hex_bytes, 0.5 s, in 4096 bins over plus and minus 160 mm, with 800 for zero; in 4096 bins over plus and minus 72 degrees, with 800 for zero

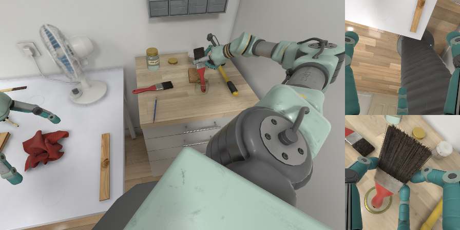R 149 475 760, -55 63 54, 79 18 59, 42, tips 0 -48 148, 15 12 133, -15 13 134. L -330 322 195, 0 100 0, 57 0 82, 142, tips 0 82 147, 71 -41 147, -71 -41 147. Camera 629, 0 76 65, 100 0 0

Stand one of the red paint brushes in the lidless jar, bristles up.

7C98118338027E8808CE2800800800800800800800800800800800800800800800000800800800800800800800800800
